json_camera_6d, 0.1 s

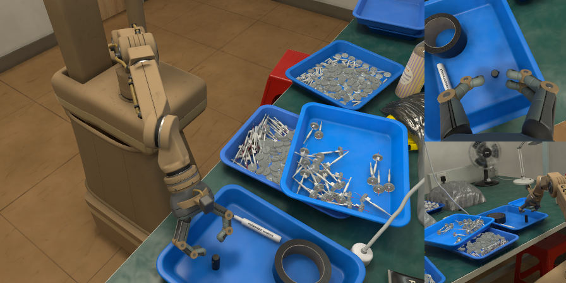R 0 191 625, 38 91 15, -82 41 -40, 30, tips 0 -23 108, 10 22 109, -10 22 109. Camera 642, 0 -71 -71
{"arm": {"position": [0.000, 0.191, 0.625], "rotation": [0.424, -0.028, -0.905, -0.823, 0.405, -0.398], "gripper": 0.030, "thumb": [0.000, -0.023, 0.108], "index": [0.010, 0.022, 0.109], "middle": [-0.010, 0.022, 0.109]}}

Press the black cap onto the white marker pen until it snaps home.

{"arm": {"position": [0.004, 0.208, 0.634], "rotation": [0.430, -0.027, -0.903, -0.823, 0.400, -0.404], "gripper": 0.030, "thumb": [0.000, -0.023, 0.108], "index": [0.010, 0.021, 0.109], "middle": [-0.010, 0.021, 0.109]}}
